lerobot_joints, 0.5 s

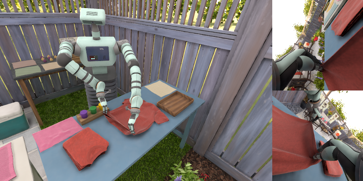R joints 97 19 -119 93 50 -68 144, 504 17 95, 17 2 -99, 98 11 17, 0, tips 14 42 104, 18 47 107, 3 37 104. L joints 84 23 -134 34 75 6 43, 726 180 93, 36 8 -93, -80 54 -26, 0, tips 12 -37 105, 18 -43 106, 4 -41 106. Torso joints 290. Base. Camera 1296 28 775, -82 23 -53, 24 97 4
{"right_j1.pos": 96.9, "right_j2.pos": 18.6, "right_j3.pos": -118.9, "right_j4.pos": 92.9, "right_j5.pos": 50.2, "right_j6.pos": -68.2, "right_j7.pos": 144.1, "right_grip.pos": 0, "right_thumb_x.pos": 13.7, "right_thumb_y.pos": 41.5, "right_thumb_z.pos": 104.1, "right_index_x.pos": 18.2, "right_index_y.pos": 47.0, "right_index_z.pos": 106.6, "right_middle_x.pos": 3.3, "right_middle_y.pos": 36.7, "right_middle_z.pos": 104.3, "left_j1.pos": 83.8, "left_j2.pos": 23.0, "left_j3.pos": -133.6, "left_j4.pos": 34.0, "left_j5.pos": 75.3, "left_j6.pos": 6.4, "left_j7.pos": 42.9, "left_grip.pos": 0, "left_thumb_x.pos": 11.9, "left_thumb_y.pos": -37.1, "left_thumb_z.pos": 105.2, "left_index_x.pos": 18.5, "left_index_y.pos": -43.3, "left_index_z.pos": 105.9, "left_middle_x.pos": 3.9, "left_middle_y.pos": -40.7, "left_middle_z.pos": 106.2, "t1.pos": 290.1, "forward.pos": 0.0, "left.pos": 0.0, "turn_left.pos": 0.0}

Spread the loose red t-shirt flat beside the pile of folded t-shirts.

{"right_j1.pos": 96.5, "right_j2.pos": 18.8, "right_j3.pos": -119.2, "right_j4.pos": 92.5, "right_j5.pos": 49.4, "right_j6.pos": -67.7, "right_j7.pos": 144.1, "right_grip.pos": 0, "right_thumb_x.pos": 17.1, "right_thumb_y.pos": 68.1, "right_thumb_z.pos": 90.0, "right_index_x.pos": 15.9, "right_index_y.pos": 24.7, "right_index_z.pos": 96.0, "right_middle_x.pos": 4.4, "right_middle_y.pos": 30.2, "right_middle_z.pos": 99.8, "left_j1.pos": 84.4, "left_j2.pos": 19.2, "left_j3.pos": -143.0, "left_j4.pos": 29.8, "left_j5.pos": 71.6, "left_j6.pos": 9.1, "left_j7.pos": 54.7, "left_grip.pos": 0, "left_thumb_x.pos": 16.7, "left_thumb_y.pos": -68.8, "left_thumb_z.pos": 89.2, "left_index_x.pos": 15.5, "left_index_y.pos": -22.6, "left_index_z.pos": 95.6, "left_middle_x.pos": 4.1, "left_middle_y.pos": -30.2, "left_middle_z.pos": 99.8, "t1.pos": 289.1, "forward.pos": 0.1, "left.pos": -0.1, "turn_left.pos": 0.0}
